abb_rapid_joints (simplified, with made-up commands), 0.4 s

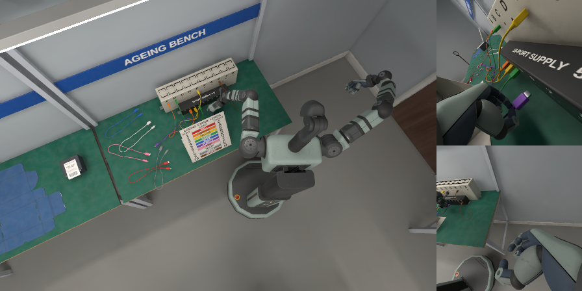R joints 141 49 -14 64 -33 -80 5, 447 -433 1146, -53 60 -60, 82 18 -54, 10, tips 14 23 91, 14 55 91, 6 37 62, -8 34 56. L joints 93 -7 -23 75 14 -32 115, 491 394 836, 11 5 -99, 44 -90 0, 0, tips 14 -34 90, 15 -47 92, 5 -38 54, -9 -36 48. Torso joints 827. Base. Camera -307 412 2523, 30 -3 -95, -3 -100 2
T_ROB_R: MoveAbsJ [140.9,48.7,-14.0,64.2,-33.1,-80.2,5.0], v10, fine, tool0;
T_ROB_R: g_MoveTo 10.1;
T_ROB_R: Set_thumb [14.4,23.1,90.7];
T_ROB_R: Set_index [14.5,55.1,91.5];
T_ROB_R: Set_middle [5.6,36.5,62.1];
T_ROB_R: Set_ring [-8.4,33.5,55.6];
T_ROB_L: MoveAbsJ [93.3,-7.2,-22.7,74.5,13.7,-32.1,115.1], v10, fine, tool0;
T_ROB_L: g_MoveTo 0.0;
T_ROB_L: Set_thumb [14.4,-33.7,90.4];
T_ROB_L: Set_index [15.4,-46.8,91.9];
T_ROB_L: Set_middle [5.5,-37.9,53.5];
T_ROB_L: Set_ring [-8.6,-35.6,47.7];
Set_torso [826.6];
Set_base [0.0,0.0,0.0];

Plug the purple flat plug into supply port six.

T_ROB_R: g_MoveTo 10.0;
T_ROB_R: Set_thumb [14.1,22.4,91.1];
T_ROB_R: Set_index [14.4,55.4,91.4];
T_ROB_R: Set_middle [5.6,36.3,61.9];
T_ROB_R: Set_ring [-8.4,33.5,55.7];
T_ROB_L: MoveAbsJ [92.0,-6.2,-23.4,70.3,13.5,-34.5,114.1], v50, fine, tool0;
T_ROB_L: g_MoveTo 0.3;
T_ROB_L: Set_thumb [15.6,-37.7,88.7];
T_ROB_L: Set_index [16.4,-42.7,89.5];
T_ROB_L: Set_middle [5.5,-37.9,53.6];
T_ROB_L: Set_ring [-8.6,-35.6,47.8];
